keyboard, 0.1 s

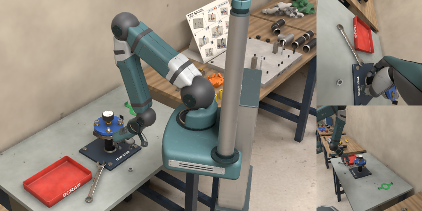R -133 1219 1529, 10 92 37, -99 8 9, 16, tips 15 25 124, 15 69 125, 7 43 74. Base. Camera 1333, 0 55 83, 100 0 0

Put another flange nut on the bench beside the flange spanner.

> a7 r27 w6 k2 e3 x1
